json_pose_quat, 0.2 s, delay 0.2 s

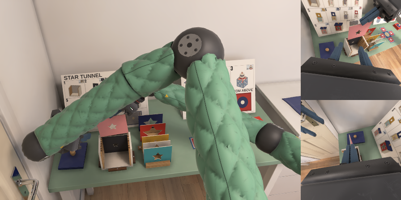R 847 419 1056, 7 79 -61, 100 -10 0, 1. L 747 536 1068, 67 -48 -56, -58 -81 0, 48. Base. Camera 68 445 1719, 77 -19 -61, -24 -97 0
{"right": {"position": [0.847, 0.419, 1.056], "rotation": [0.296, -0.665, -0.604, -0.325], "gripper": 0.001}, "left": {"position": [0.747, 0.536, 1.068], "rotation": [0.144, 0.841, -0.269, 0.447], "gripper": 0.048}, "base": [0.000, 0.000, 0.000]}

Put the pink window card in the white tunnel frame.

{"right": {"position": [0.847, 0.421, 1.034], "rotation": [0.295, -0.668, -0.603, -0.323], "gripper": 0.000}}
